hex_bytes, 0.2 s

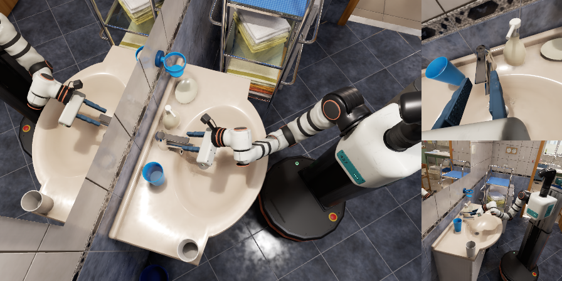R -74 1003 388, -82 51 24, 28 0 96, 44. Camera 1984, 0 94 35, 100 0 0

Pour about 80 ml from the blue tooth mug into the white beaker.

7D57C76F882F7C9804559
